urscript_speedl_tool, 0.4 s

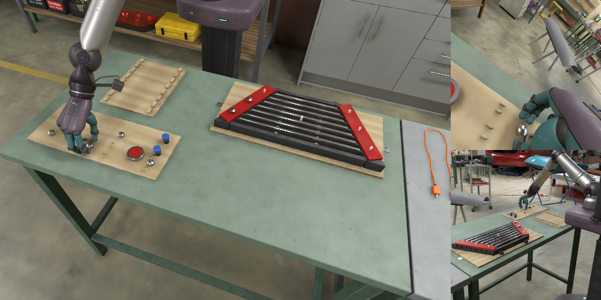R -361 640 538, 0 100 0, -32 0 -95, 31, tips 15 24 124, 24 70 125, 6 70 125, -10 41 66, -21 39 60. Base. Camera 1525, 3 77 63, 100 -4 0

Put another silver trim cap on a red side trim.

speedl(in_tool([0.000, 0.001, 0.002, -0.01, 0.03, 0.00]), a=5)
rq_move(206)
set_thumb([0.000, 0.019, 0.000])
set_index([0.000, -0.019, -0.002])
set_middle([0.001, -0.017, 0.000])
set_ring([0.000, 0.000, 0.000])
set_little([0.000, 0.000, 0.000])
set_base([0.000, 0.000, 0.000])
